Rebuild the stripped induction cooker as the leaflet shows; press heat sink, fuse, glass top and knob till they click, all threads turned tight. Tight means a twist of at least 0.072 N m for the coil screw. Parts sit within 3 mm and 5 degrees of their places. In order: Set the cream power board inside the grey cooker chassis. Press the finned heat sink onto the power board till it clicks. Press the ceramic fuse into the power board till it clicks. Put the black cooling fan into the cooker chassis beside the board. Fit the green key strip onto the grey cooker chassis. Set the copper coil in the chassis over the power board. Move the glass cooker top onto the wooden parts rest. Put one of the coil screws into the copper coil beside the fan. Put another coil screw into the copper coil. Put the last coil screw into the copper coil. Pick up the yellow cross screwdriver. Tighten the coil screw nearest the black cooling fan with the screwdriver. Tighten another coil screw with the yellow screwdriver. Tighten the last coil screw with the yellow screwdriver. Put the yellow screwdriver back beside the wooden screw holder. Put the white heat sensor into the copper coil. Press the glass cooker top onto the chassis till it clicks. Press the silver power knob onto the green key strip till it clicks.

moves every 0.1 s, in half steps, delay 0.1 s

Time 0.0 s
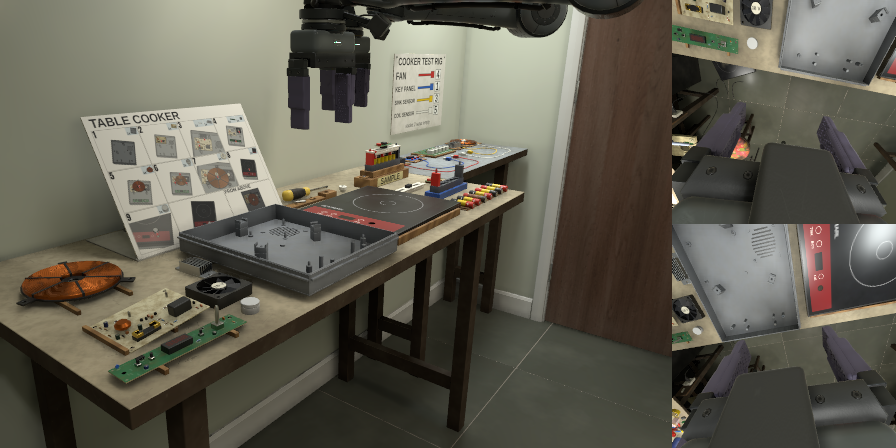C518 R506527520500600500561500579094e596481528 L496527456500600500561500580094e577478415

hold
R500504500 L500504500
R500516500e500516500 L500516500e500516500
R500532500e500534500 L500532500e500534500
R502544500e500542500 L502544500e500542500
R500550500e500542500 L500550500e500540500
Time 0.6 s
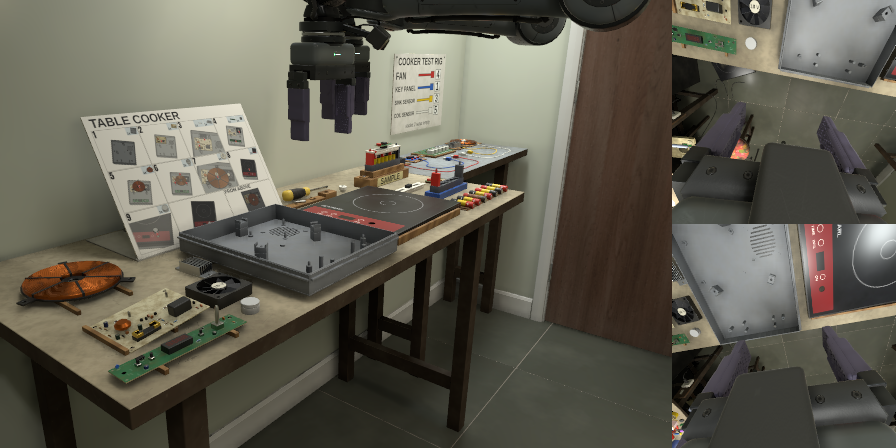C518 R506532520500600500561500579094e596484528 L496533456500600500561500580094e577481415

R500548500e500540500 L500548500e500540500
R500540500e500540500 L500540500e500540500
R500538500e500540500 L500538500e500540500
R500538500e500540500 L500538500e500540500
R500540500e500540500 L500540500e500540500
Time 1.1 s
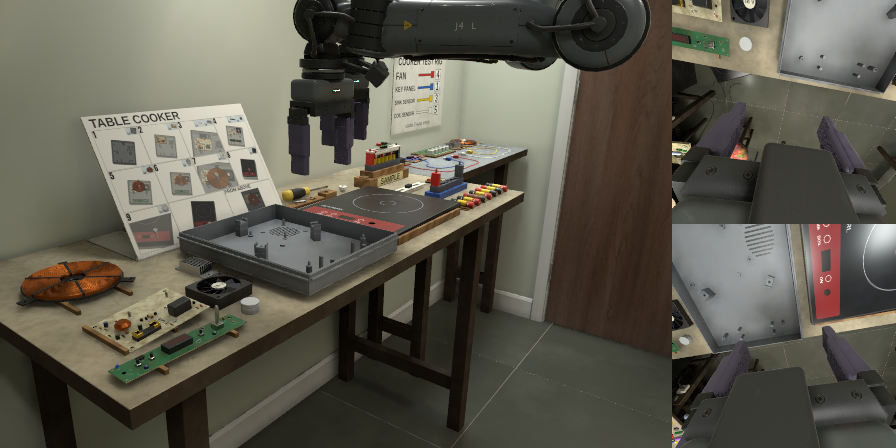C518 R506546520500600500561500579094e596498528 L496546456500600500561500580094e577495415

R500538500e500540500 L500538500e500540500
R500528500e498540500 L500530500e500540500
R500514500e498526500 L500514500e500526500
hold
hold
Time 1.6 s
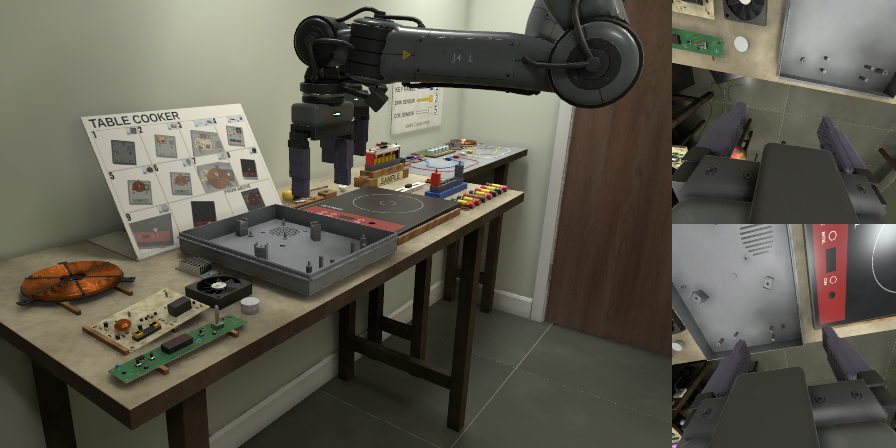C518 R506552520500600500561500579094e596506528 L496552456500600500561500580094e577503415

hold
hold
R538500523 L457520482502500498460
R579500547 L415538466505500497460
R593502558 L405544466505500497460
R592502554 L403544462503500496500
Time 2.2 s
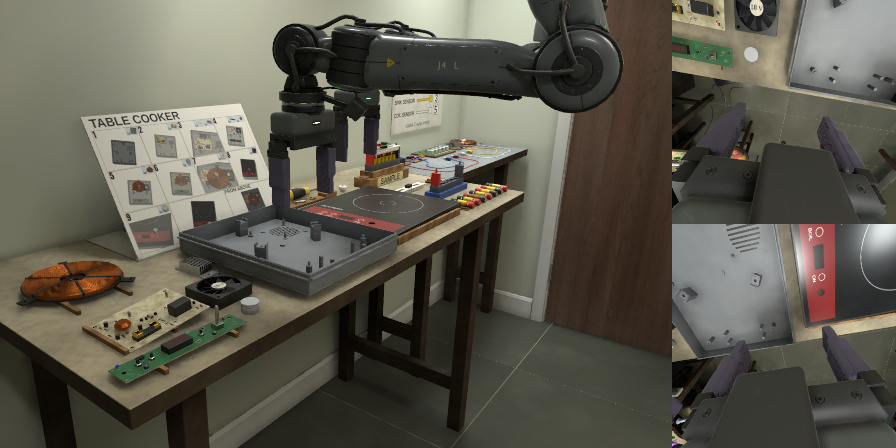C518 R517552527500600500561500579094e610509530 L485558451502600503561497579094e569507428

R590500549 L398542457503498496500
R590500551 L400542459504498499468
R591502556 L399544461504500499500
R592502554 L400544459502500498500
R588500551 L400542459502500498500
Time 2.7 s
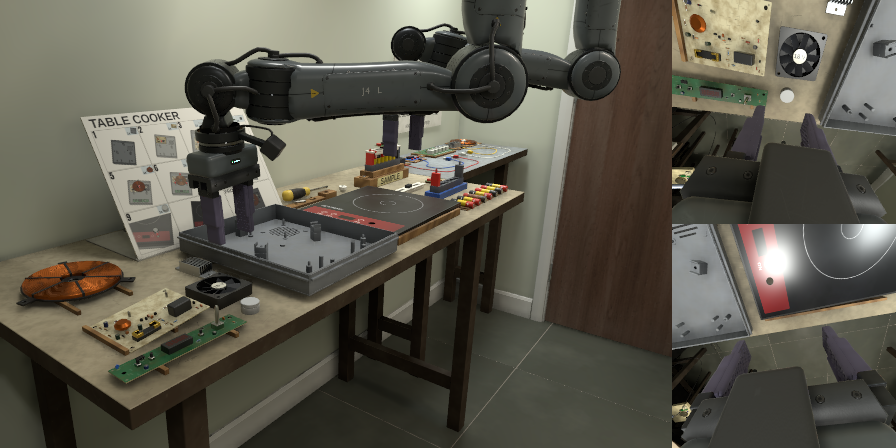C518 R543552541499600500561501579094e634509528 L457570441506600507560491580048e542509437

R590500553 L408540460504500499500
R590502553 L441534477
R592502554 L481528492
R594502554 L502518498
R584500550
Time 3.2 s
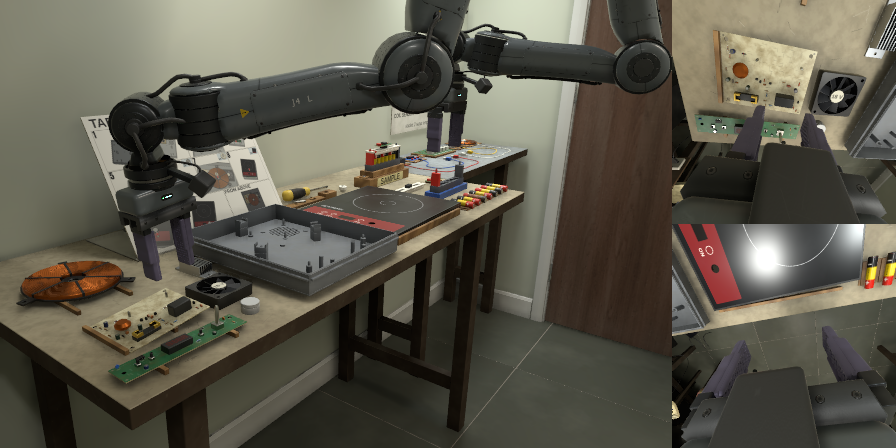C518 R568552556500600500561501580094e651504516 L442580434507599509560489579048e527507436

R547500529
R515500509
R500500502
hold
hold
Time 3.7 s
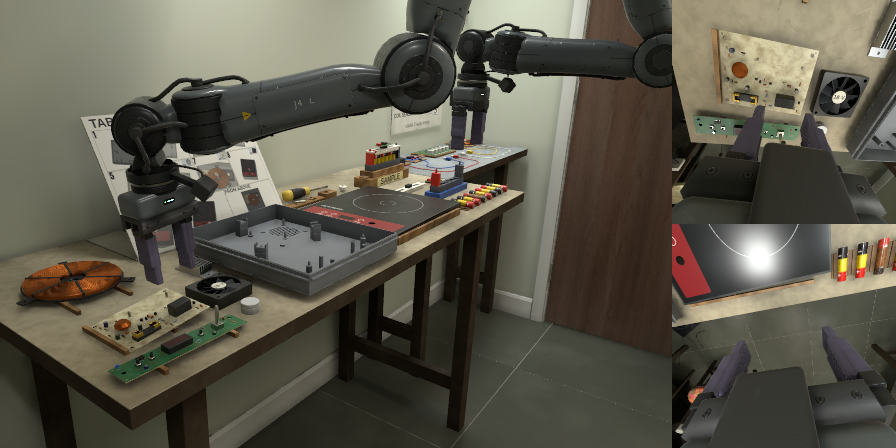C518 R578552561500600500561500579094e653502511 L442580434506599509560489579048e527507436

hold
hold
R498500498
hold
hold
hold
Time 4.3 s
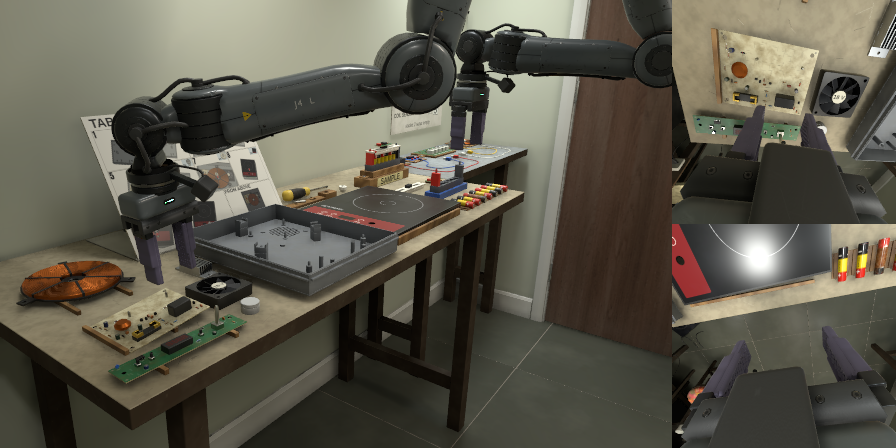C518 R577552561500600500561500579094e653502511 L442580434506599509560489579048e527507436

L502526502
L505550505
L507554505
L503550505500500500500
L502538502
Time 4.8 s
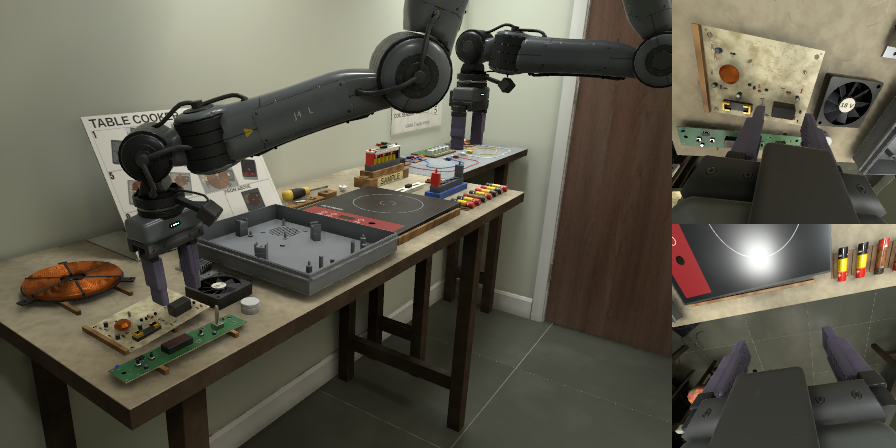C518 R577552561500600500561500579094e653502511 L443591435507599509560489579048e524506436

L502522502
L502512502
hold
hold
hold
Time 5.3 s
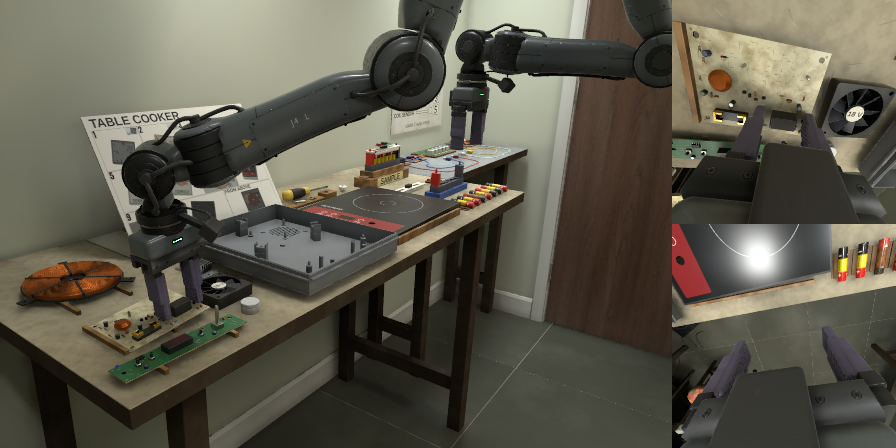C518 R577552561500600500561500579094e653502511 L443594436507599509560489579048e523506436

L500500498500500500460
L500500500500500500460
L500500500500500500460
hold
L500500500500500500460
hold
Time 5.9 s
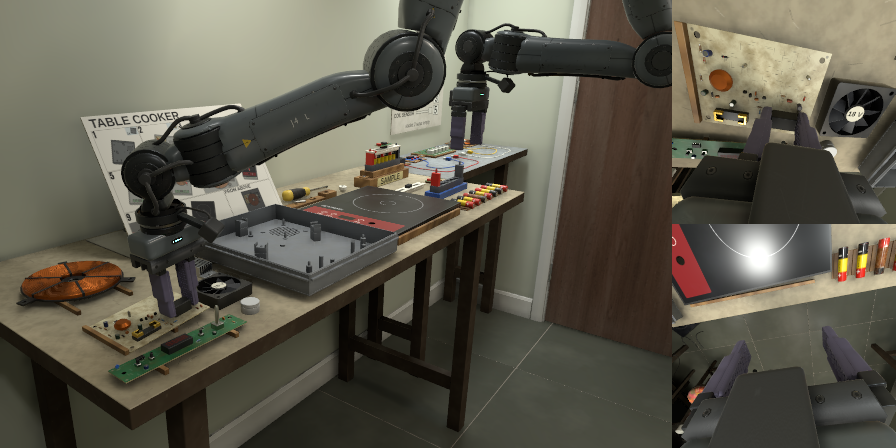C518 R577552561500600500561500579094e653502511 L443594436507599509560489579032e523506436

L500494500
L500460500
L501426506
L508424532
L519442561498500500500
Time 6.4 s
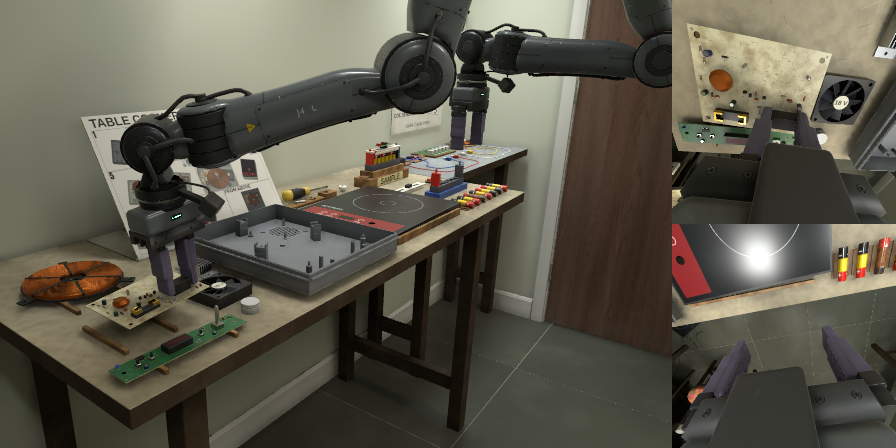C518 R577552561500600500561500579094e653502511 L444582438506599509560489580031e529507437

R500500502 L528466589496500501500
L531484604
L531496607497502504500
L531498607497502504500
L533500608497500504500
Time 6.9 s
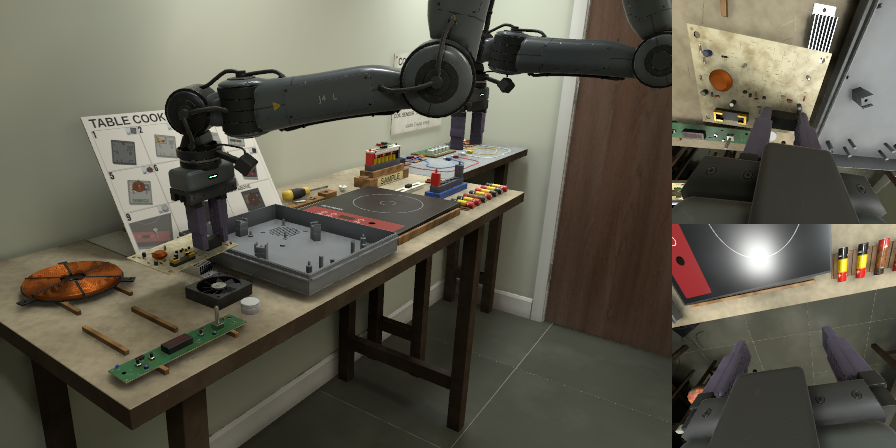C518 R577552561500600500561500579094e653502512 L453577466504600505560493579031e537509440

L533500608497500504500
L533500606498500502500
L533500608498502502500
L530500609495502503500
L531504604495500503500
